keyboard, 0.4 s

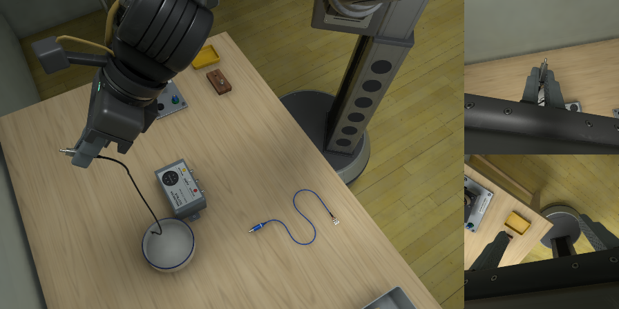R -144 621 989, 0 100 0, 20 0 98, 110. L -189 409 239, -60 76 -27, -16 21 96, 10. Camera 871, 0 87 50, 100 0 0

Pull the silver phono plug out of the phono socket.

L> x10
